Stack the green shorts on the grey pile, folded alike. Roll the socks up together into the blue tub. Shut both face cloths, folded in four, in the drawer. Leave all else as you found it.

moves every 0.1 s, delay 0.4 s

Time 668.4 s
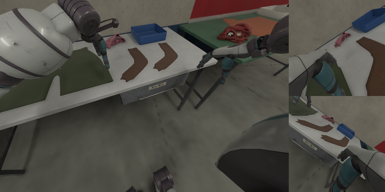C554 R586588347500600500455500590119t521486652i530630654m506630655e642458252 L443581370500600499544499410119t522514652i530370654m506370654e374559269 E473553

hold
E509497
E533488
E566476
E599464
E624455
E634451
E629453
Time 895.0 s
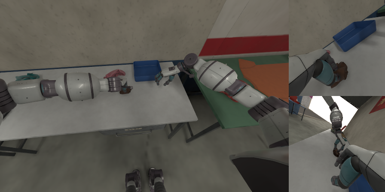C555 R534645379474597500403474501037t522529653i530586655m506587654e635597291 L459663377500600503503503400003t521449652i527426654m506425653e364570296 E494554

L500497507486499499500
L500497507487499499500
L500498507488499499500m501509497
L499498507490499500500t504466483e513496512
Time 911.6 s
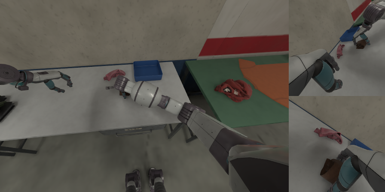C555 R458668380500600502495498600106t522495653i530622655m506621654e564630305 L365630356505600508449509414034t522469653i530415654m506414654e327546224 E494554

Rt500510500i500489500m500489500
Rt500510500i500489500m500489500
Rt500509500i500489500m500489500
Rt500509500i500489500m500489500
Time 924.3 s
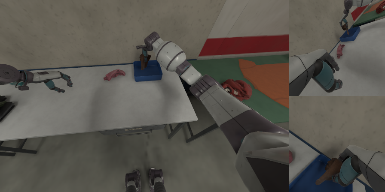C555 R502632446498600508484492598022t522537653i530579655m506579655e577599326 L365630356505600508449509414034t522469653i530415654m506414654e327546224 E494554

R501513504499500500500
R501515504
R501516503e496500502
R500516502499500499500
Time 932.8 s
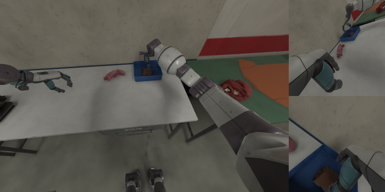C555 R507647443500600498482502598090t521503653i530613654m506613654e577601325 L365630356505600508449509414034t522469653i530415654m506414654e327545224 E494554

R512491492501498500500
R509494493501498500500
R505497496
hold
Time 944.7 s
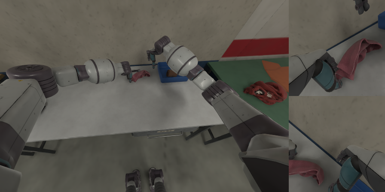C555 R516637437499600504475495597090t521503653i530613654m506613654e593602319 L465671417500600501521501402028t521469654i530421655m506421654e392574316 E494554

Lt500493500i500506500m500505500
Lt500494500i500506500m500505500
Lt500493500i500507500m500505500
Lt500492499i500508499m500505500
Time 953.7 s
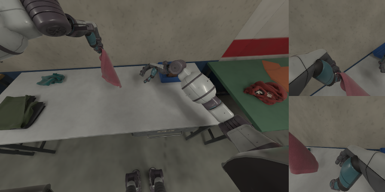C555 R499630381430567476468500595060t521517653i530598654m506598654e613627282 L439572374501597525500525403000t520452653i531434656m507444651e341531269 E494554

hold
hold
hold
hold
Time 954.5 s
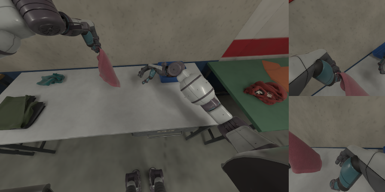C555 R496630379428564475468500595060t521517653i530598654m506598654e613628281 L437570372501597526498526403000t520452653i531434656m507444651e340531266 E494554

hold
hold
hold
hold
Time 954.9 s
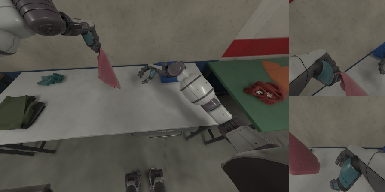C555 R496630379428564475468500595060t521517653i530598654m506598654e613628281 L437570372501597526498526403000t520452653i531434656m507444651e340531266 E494554

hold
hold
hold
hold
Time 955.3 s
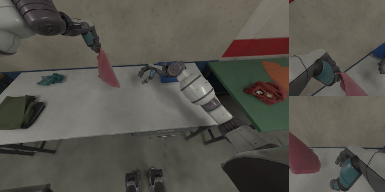C555 R496630379428564475468500595060t521517653i530598654m506598654e613628281 L437570372501597526498526403000t520452653i531434656m507444651e340531266 E494554

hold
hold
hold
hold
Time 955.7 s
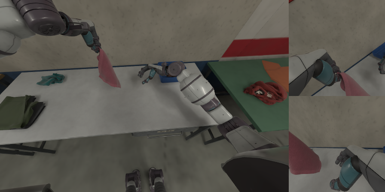C555 R496630379428564475468500595060t521517653i530598654m506598654e613628281 L437570372501597526498526403000t520452653i531434656m507444651e340531266 E494554

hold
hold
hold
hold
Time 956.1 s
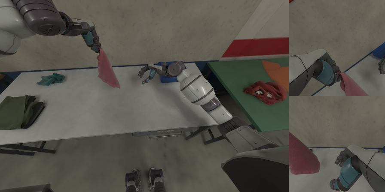C555 R496630379428564475468500595060t521517653i530598654m506598654e613628281 L437570372501597526498526403000t520452653i531434656m507444651e340531266 E494554

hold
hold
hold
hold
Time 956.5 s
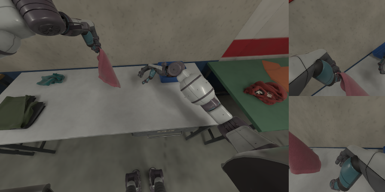C555 R496630379428564475468500595060t521517653i530598654m506598654e613628281 L437570372501597526498526403000t520452653i531434656m507444651e340531266 E494554

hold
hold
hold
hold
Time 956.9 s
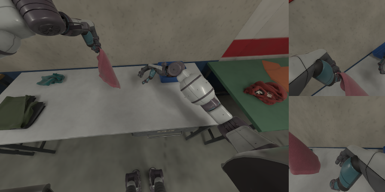C555 R496630379428564475468500595060t521517653i530598654m506598654e613628281 L437570372501597526498526403000t520452653i531434656m507444651e340531266 E494554

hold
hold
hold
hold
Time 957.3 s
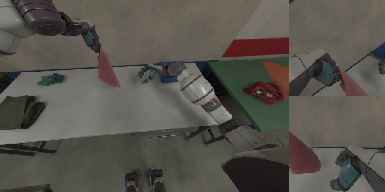C555 R496630379428564475468500595060t521517653i530598654m506598654e613628281 L437570372501597526498526403000t520452653i531434656m507444651e340531266 E494554

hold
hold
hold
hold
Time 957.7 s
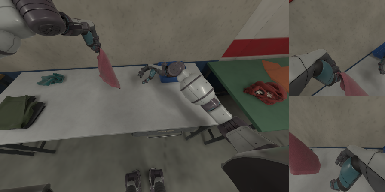C555 R496630379428564475468500595060t521517653i530598654m506598654e613628281 L437570372501597526498526403000t520452653i531434656m507444651e340531266 E494554

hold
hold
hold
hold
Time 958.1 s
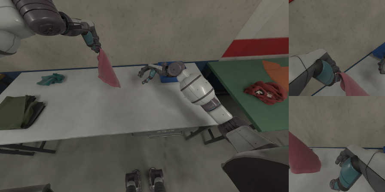C555 R496630379428564475468500595060t521517653i530598654m506598654e613628281 L437570372501597526498526403000t520452653i531434656m507444651e340531266 E494554

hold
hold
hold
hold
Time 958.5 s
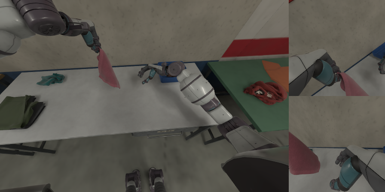C555 R496630379428564475468500595060t521517653i530598654m506598654e613628281 L437570372501597526498526403000t520452653i531434656m507444651e340531266 E494554

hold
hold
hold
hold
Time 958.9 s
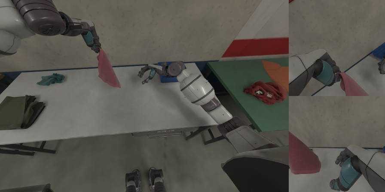C555 R496630379428564475468500595060t521517653i530598654m506598654e613628281 L437570372501597526498526403000t520452653i531434656m507444651e340531266 E494554

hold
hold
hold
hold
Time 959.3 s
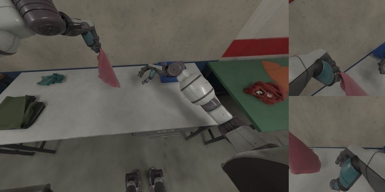C555 R496630379428564475468500595060t521517653i530598654m506598654e613628281 L437570372501597526498526403000t520452653i531434656m507444651e340531266 E494554

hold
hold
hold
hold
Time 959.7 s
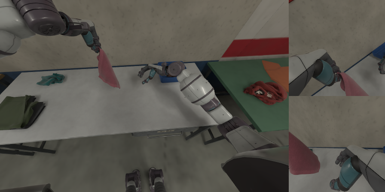C555 R496630379428564475468500595060t521517653i530598654m506598654e613628281 L437570372501597526498526403000t520452653i531434656m507444651e340531266 E494554

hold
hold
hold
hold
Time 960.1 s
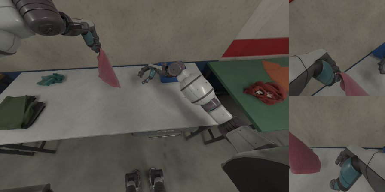C555 R496630379428564475468500595060t521517653i530598654m506598654e613628281 L437570372501597526498526403000t520452653i531434656m507444651e340531266 E494554

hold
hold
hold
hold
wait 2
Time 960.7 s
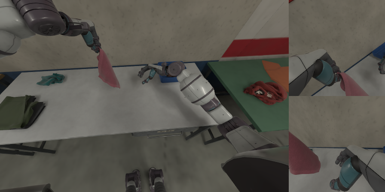C555 R496630379428564475468500595060t521517653i530598654m506598654e613628281 L437570372501597526498526403000t520452653i531434656m507444651e340531266 E494554

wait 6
R499500500500500501500t500504500i500497500m500496500 L500500499500503500500
R499500501t500505500i500495500m500495500 L499500499500506500500
R499500502499499501500t500505500m500495500 L499500499500508500500
R499499502499499501500t500504500i500496500m500496500 L499499499500508501500
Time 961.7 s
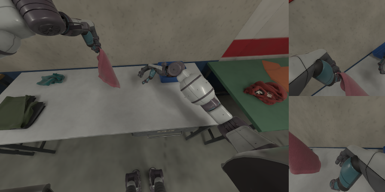C555 R496630379428564475468500595060t521517653i530598654m506598654e613628281 L437570372501597526498526403000t520452653i531434656m507444651e340531266 E494554

R499499502500499502500i500498500m500499500 L499500499499508501500
R499499502500499502500t500512498i500492499m500496499 L499500499499509500500
R499500502499499502500t500501500i500499500m500499500 L499500499499509500500
R499499503t500505500i500497500m500497500 L499500499500510500500
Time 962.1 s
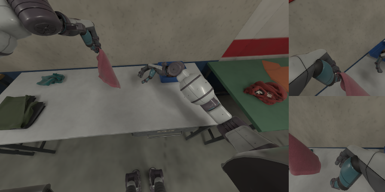C555 R495630379427563474467501594051t522522653i530593654m506593654e612628282 L437570371503597526490526404000t520452653i531434656m507444651e339531264 E494554

R498499503499499501500t500496501i500503501m500501501 L499500499500511500500e497499492
R498499502499498502500m500501500 L499499499499511500500
R497499502i500502500 L499499498499511500500
R497498503500499502500 L499499498499512500500
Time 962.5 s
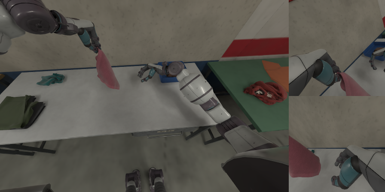C555 R495630380426561472465501594041t522528653i530589654m506590654e611629282 L437570371505597524477524406000t520452653i531434656m507444651e337532261 E494554

R497498503499498503500 L498500498499514500500
R497499503499498503500 L499500498499515500500
R496499504499498503500 L498500499499515500500
R495499504499498503500 L498500499499515500500
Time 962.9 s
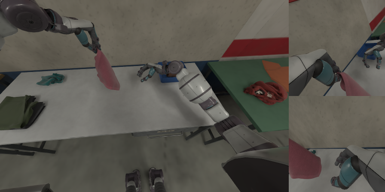C555 R494629381425559470464501593044t522526653i530590655m506591654e610629283 L437570370508597522462523411000t520452653i531434656m507444651e336532258 E494554

R495498503499498503500 L498500498499516500500e500501500
R494497503499498503500 L499500498499517501500
R494497503499498503500 L499500498499518501500
R494498504498498503500 L499501498499518501500
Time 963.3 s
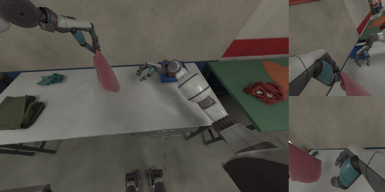C555 R492628382423555467461500592045t522526653i530591655m506591654e607629285 L436570369512598519443522421000t520452653i531434656m507444651e335533257 E494554

R494497505498498503500 L499499498499519500500
R493496504499498503500 L499500498499519501500e505502512
R493497503499498503500 L498500497499519501500
R493497503498498503500 L499500497499519501500
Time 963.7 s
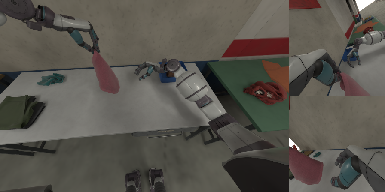C555 R490627383422551464458500591045t522526653i530591655m506591654e604630287 L436570368515598514425521438000t521452653i531434656m507444651e335534258 E494554

R493497503498498503500 L500501497499519502500
R492496504498498503500 L499501497499519502500
R491496504498499503500 L499500497500519502500
R491496504498499503500 L499500497500519502500e509499518
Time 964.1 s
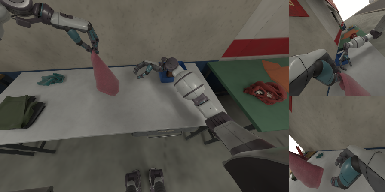C555 R487625385421547460455500589045t522526653i530591655m506591654e600631289 L435570367518598509410520461000t521452653i531434656m507444651e337536262 E494554

R490496503499498503500 L500500497499518502500
R490495503499498503500 L500500497499517502500
R490495503498498503500 L500499497500517502500
R490496502498498503500 L499500497500516502500
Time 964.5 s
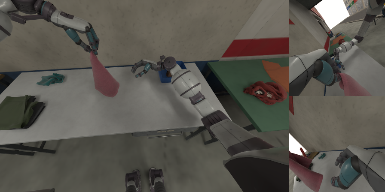C555 R483623386420542457453501588045t522526653i530591655m506591654e596631292 L435570365517598504402517488000t521452653i531434656m507444651e340538269 E494554

R490496502499499503500 L500501497500515502500
R490496502499499503500 L500500497500514502500e509496513
R490496502498499502500 L500499497500514502500
R491495502499499502500 L500499497499513502500
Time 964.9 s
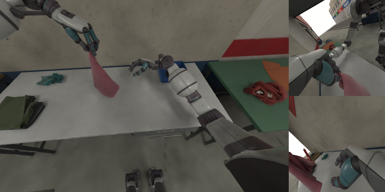C555 R479621387420537453450501586045t522526653i530591655m506591654e591631294 L435569363516599500402515513000t521452653i531434656m507444651e344537276 E494554

R492497501499499502500 L500502497499512501500
R491497501499499502500 L500501498500511501500
R491496502499499502500 L500499498500511502500
R492496501499499502500 L500499498500510502500
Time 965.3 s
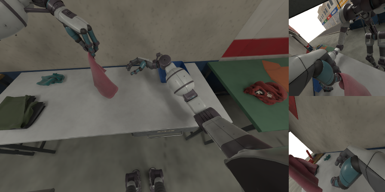C555 R474619389419533451448500586045t522526653i530591655m506591654e586631296 L435569362513599497407513534000t521452653i531434656m507444651e348537282 E494554

R493497501499499502500 L500500498500509501500
R493497501499499501500 L501500498500509501500e506496507
R493497501499499501500 L500500498500509501500
R494497501 L500499498500508501500
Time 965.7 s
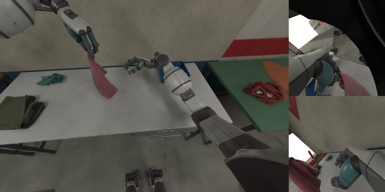C555 R471617389419530449447500585045t522526653i530591655m506591654e583631298 L435570361511599495413512549000t521452653i531434656m507444651e352537286 E494554

R494499501499499501500 L500501498499507501500
R494498501499499502500 L500500498499507501500
hold
hold
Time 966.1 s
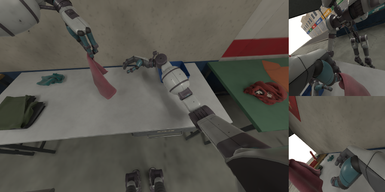C555 R468616389419527447445500584045t522526653i530591655m506591654e580631299 L434570360509599494420511560000t521452653i531434656m507444651e354536289 E494554

R500499500
hold
hold
hold
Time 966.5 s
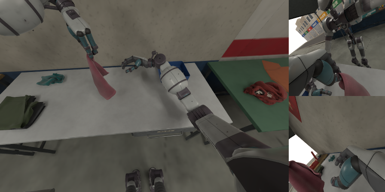C555 R466616390420526446444500583045t522526653i530591655m506591654e577631300 L434570359508599493425511565000t521452653i531434656m507444651e356537292 E494554

L500500500
hold
hold
hold
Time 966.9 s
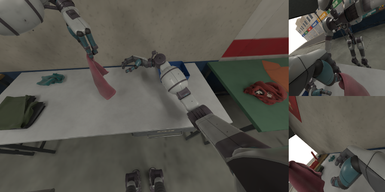C555 R466615390420526446445500583045t522526653i530591655m506591654e577631300 L434570359508599493425511565000t521452653i531434656m507444651e356537292 E494554

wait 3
R497495496501502499500
R493490492501504498500
R491486489501506498500e512501496
R489486488501507498500
R487487487501508497500
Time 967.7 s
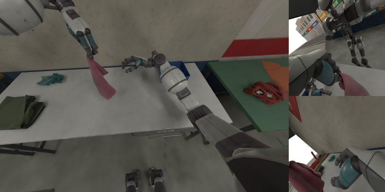C555 R466615390419526447445500583045t522526653i530591655m506591654e577631300 L434570359508599493425511565000t521452653i531434656m507444651e356537292 E494554

R483486485502509496500
R480488484502510496500
R478490484502511496500
R477494486502509497500
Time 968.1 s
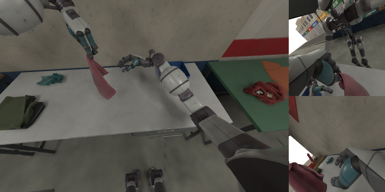C555 R461610385416529455453500588045t522526653i530591655m506591654e582631298 L434570359508599493425511565000t521452653i531434656m507444651e356537292 E494554

R476497487502507497500
R476503490
R477506492500501500500
R480509494
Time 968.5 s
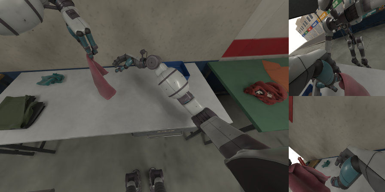C555 R452605379412536469467500594045t522526653i530591655m506591654e584632296 L434570359508599493425511565000t521452653i531434656m507444651e356537292 E494554

R483509495
R486509496
R489508497
R493505498
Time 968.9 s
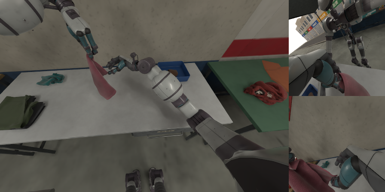C555 R442607375411538473471500596045t522526653i530591655m506591654e577635295 L434570359508599493425511565000t521452653i531434656m507444651e356537292 E494554

hold
hold
hold
hold
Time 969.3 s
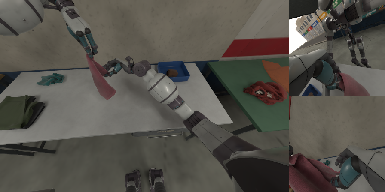C555 R437610374411537473471500596045t522526653i530591655m506591654e573637294 L434569359508599493425511565000t521452653i531434656m507444651e356536292 E494554

hold
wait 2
R498500499t500502500
R497501499t500505500i500496500m500496500
R496502498t500506500i500495500m500495500
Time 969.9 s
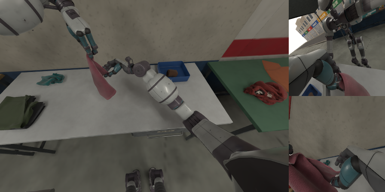C555 R437610374411538473471500596045t522526653i530591655m506591654e572637294 L434569359508599493425511565000t521452653i531434656m507444651e356537292 E494554

R497502498t500505500i500495500
Rt500504500i500495500m500495500
Rt500504500i500495500m500495500
Rt499504500i500495500m500495500
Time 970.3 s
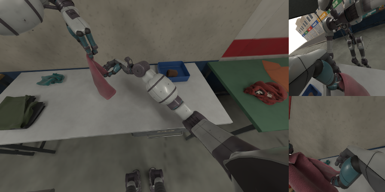C555 R436611374411538473471500596040t522529653i530589655m506589654e572638294 L434569359508599493425511565000t521452653i531434656m507444651e356537292 E494554

Rt499504500i500495500m500495500
Rt500505500i500495500m500495500
Rt500505500i500495500m500495500
Rt500505500i500495500m500495500
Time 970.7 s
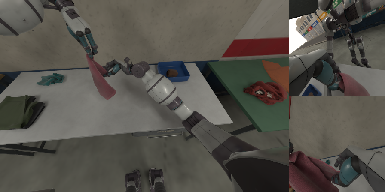C555 R435611373411538473471500596028t522534653i530582655m506583654e571638293 L434569359508599493425511565000t521452653i531434656m507444651e356537292 E494554

Rt500505500i500495500m500495500
Rt500505500i500495500m500495500
Rt500505500i500495500m500495500
Rt500505500i500494500m500495500
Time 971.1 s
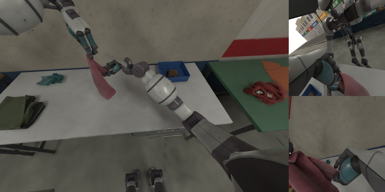C555 R435611373411538473471500596016t522540653i530576655m506577654e571638293 L434569359508599493425511565000t521452653i531434656m507444651e356537292 E494554

Rt500505500i500494500m500495500
Rt500505500i500494500m500495500
Rt500507499i500493499m500495500
Ri500493498m500495500
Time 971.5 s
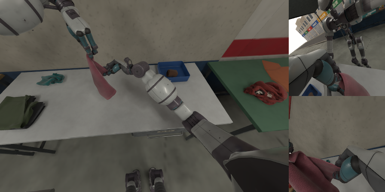C555 R435611373411538473471500596004t522546654i530570655m506570655e571638293 L434569359508599493425511565000t521452653i531434656m507444651e356537292 E494554

Rt501511497i499492497m500498499
Rt502526491i499483493m500494496
Rt504538483i498474488m501489493
Rt506542480i498471487m501488493
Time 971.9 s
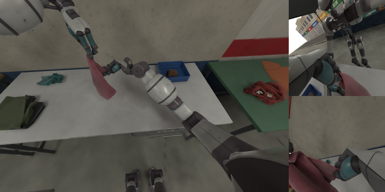C555 R435611373411538473471500596000t521546655i530567656m506566655e571638293 L434569359508599493425511565000t521452653i531434656m507444651e356537292 E494554

hold
hold
hold
Rm501488494
hold
